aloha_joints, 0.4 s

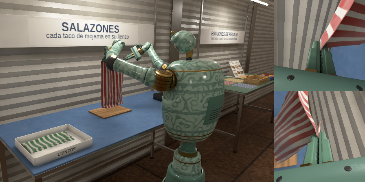R joints 88 -17 31 51 158 111 38, 700 -54 451, 51 73 -46, 67 0 74, 2. L joints 109 28 -81 76 81 -86 -12, 690 172 454, 82 2 -57, -57 -2 -82, 2. Torso joints 404. Base. Camera -756 1182 643, 71 -67 -24, -68 -73 2
[1.897, 0.485, -1.417, 1.334, 1.417, -1.507, -0.217, 0.02, 1.540, -0.303, 0.547, 0.890, 2.756, 1.929, 0.668, 0.02, 0.404, 0.000, 0.000, 0.000]

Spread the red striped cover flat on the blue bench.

[1.857, 0.539, -1.436, 1.462, 1.389, -1.519, -0.136, 0.00, 1.414, -0.342, 0.509, 1.068, 2.725, 2.024, 0.626, 0.00, 0.404, 0.000, 0.000, 0.000]
